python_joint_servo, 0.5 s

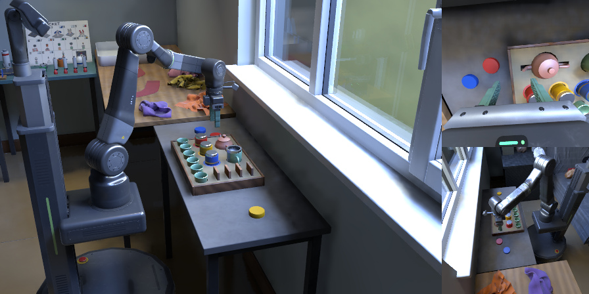R joints -29 29 80 -1 72 30, 519 179 850, 0 -1 -100, -1 -100 1, 66. Torso joints 253. Base. Camera 4 -1598 1584, 26 87 -42, 96 -29 0
arm.servo_j([-0.509, 0.500, 1.394, -0.012, 1.249, 0.528])
arm.gripper.move(0.066)
torso.move(0.253)
base.move(0.000, 0.000, 0.000)

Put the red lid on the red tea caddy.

arm.servo_j([-0.601, 0.675, 1.303, -0.007, 1.163, 0.618])
